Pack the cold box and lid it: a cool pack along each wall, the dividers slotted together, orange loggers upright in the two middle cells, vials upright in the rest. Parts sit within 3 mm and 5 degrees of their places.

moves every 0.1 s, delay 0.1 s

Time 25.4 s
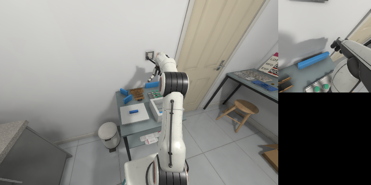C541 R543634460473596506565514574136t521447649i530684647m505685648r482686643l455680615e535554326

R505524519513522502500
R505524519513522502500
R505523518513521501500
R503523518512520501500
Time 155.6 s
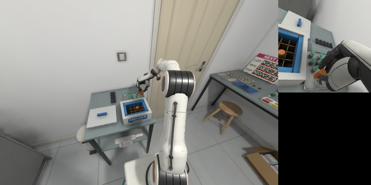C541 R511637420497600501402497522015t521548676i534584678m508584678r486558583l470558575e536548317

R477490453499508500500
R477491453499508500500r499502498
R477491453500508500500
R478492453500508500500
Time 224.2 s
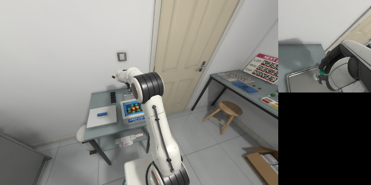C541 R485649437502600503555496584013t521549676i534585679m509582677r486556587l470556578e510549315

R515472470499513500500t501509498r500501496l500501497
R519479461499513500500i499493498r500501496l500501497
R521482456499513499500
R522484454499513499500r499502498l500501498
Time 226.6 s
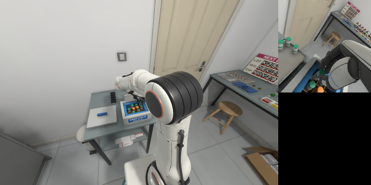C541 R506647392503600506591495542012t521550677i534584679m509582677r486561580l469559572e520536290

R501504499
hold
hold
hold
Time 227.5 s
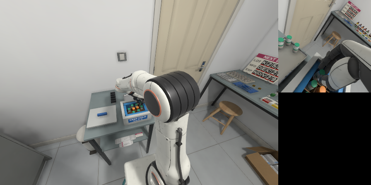C541 R506648392503600506591495542014t521548677i534585679m509582678r486561580l469559572e519536290

Rt500498500i500503500m500503500
Rm500503500r500499502l500499502
Ri500500499r500498506l500500504
Rr500498505l500499505
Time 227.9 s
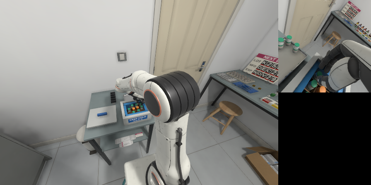C541 R506648392503600506591495542020t521546677i534588679m509586678r486560581l469559573e519536290

Rm500501500r500498510l502496505
Rr500499507l501497506
Rr500499506l500500504
Rt500498500i500502500m500502500r500500503l500501504
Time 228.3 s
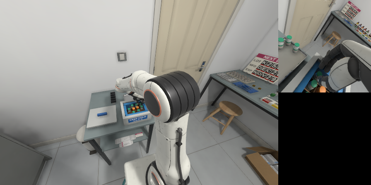C541 R506648392503600506591495542020t521546677i534588678m509587678r486557591l469555581e519536290

R501497499
R502495495
R505494489r500500501l501499501
R506496488
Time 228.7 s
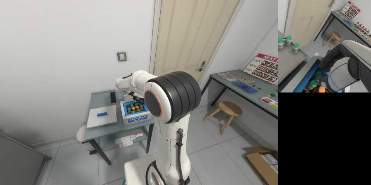C541 R506647391503600506591495542024t521544677i534589678m509589678r486557593l469556584e521535288

R504498493
hold
R501499500500500500500
R501499500
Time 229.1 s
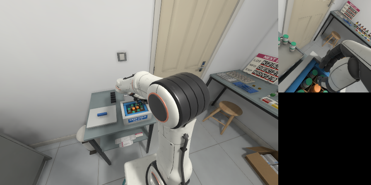C541 R507647389502600506591495542024t521544677i534589678m509589678r486557594l470556584e521535286

R501498499500501500500t501506500i500495500m500495500
R502495497498504501500
R503493496496509502500m500495500
R504493494493513502500t500505500i500495500m500495500
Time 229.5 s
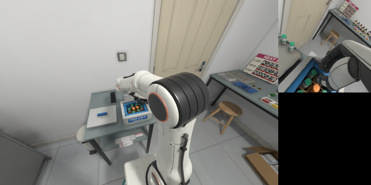C541 R508645388501600504593497536014t522549677i534585678m509584678r486557594l470556584e521535287

R504495493492515503500t500504500i500495500m500495500
R504496493492515503500t500505500i500495500m500495500
R504497494491516503500t500505500i499495500m500495500
R504499495491516503500t500505500i499495500m500495500
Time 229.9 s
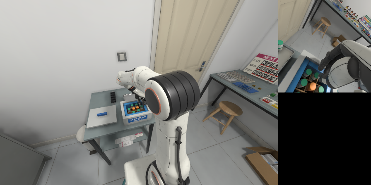C541 R509643385497600494599504517004t522554677i534580678m509579678r486557594l470556584e520536292

R504502497491515503500t500505500i500495500m500495500
R503505497492515503500t500502499i500499499m500499499
R502506498493513503500t500506498i500497499m500497499r500500498l500500499
R502505499494510503500t500510496i499495498m500495497r500500496l501500496
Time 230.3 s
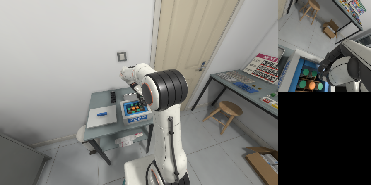C541 R509644383490598483599509492000t522559677i534575678m509575678r486557594l470556584e518539300

R502505500496506502500t501512496i499493498m500494497r500500496
R502508499498503500500t500508498i499496499m500496499r500500496l501501496
R501508499500501500500t500502500i499499500m500499500r500500496l501501496
R500507499r500500496
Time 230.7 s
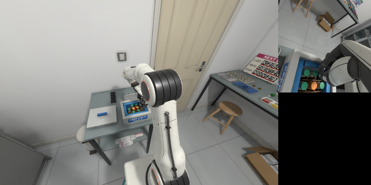C541 R510648382486597479598510484000t522561676i534574678m509573678r486557589l470556580e518542306

R500504499r500501496l500501497
R499501499r499502498l499501499
R499499498
R499499498l500500501
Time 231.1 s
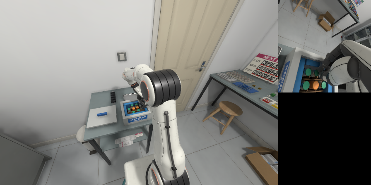C541 R509649382486597479598511484000t522560676i533574678m509574678r486558585l469558577e517542306

R499499499
Rr500500501
R500498499
R501496499
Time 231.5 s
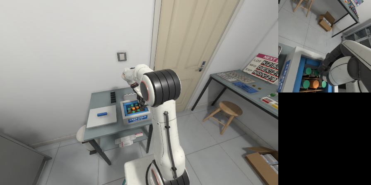C541 R508649382486597479598511484000t522560676i533574678m509574678r486558586l469557577e517542306

R501493498
R501491496
R500491495
R500493495
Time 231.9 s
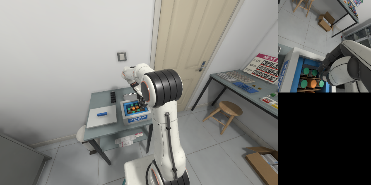C541 R508646381486597480598511484000t522560676i533574678m509574678r486558586l469557577e518541304

R500495496
hold
hold
hold
R494500491
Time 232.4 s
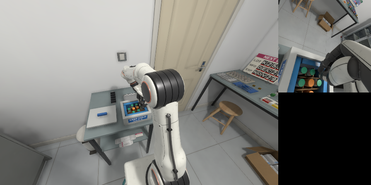C541 R508645380486597480598511484000t522560676i533574678m509574678r486558586l469557577e518541303

R488500484
R486501482
R488503485
R493506491
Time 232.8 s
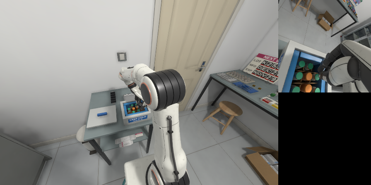C541 R504645375486597480598511484000t522560676i533574678m509574678r486558586l469557577e517540301

R498508497
R501508500
R501505500
R501502499
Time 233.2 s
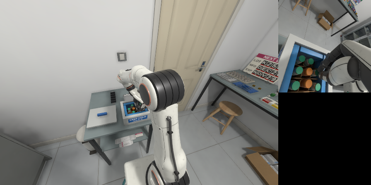C541 R502649373486597480598510484000t522560676i533574678m509574678r486558586l469557577e517540301

R500502498i500499500
R499501497
hold
R499502498
